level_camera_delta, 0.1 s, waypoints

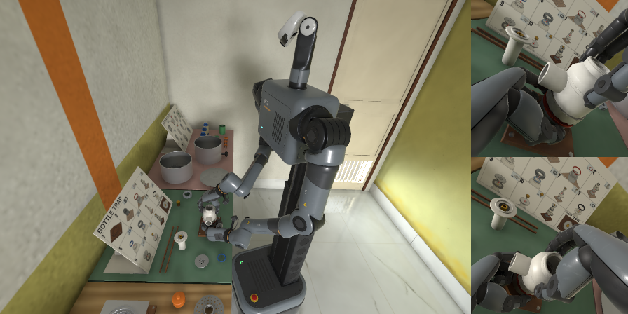R -98 802 743, 1 100 1, -98 1 19, 54, tips 16 11 123, 27 82 125, 6 83 125, -14 43 56. L -95 889 734, -28 38 88, 93 -12 35, 35, tips 17 -12 123, 27 -82 125, 6 -45 63, -14 -42 57. Base. Camera 930, 2 54 84, 100 -4 0

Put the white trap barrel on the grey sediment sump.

R501500499500495499502t500498500i500502500m500501500r500500500 L499500501500501501484t505468493i497532492m500500500r500500500 B500500501
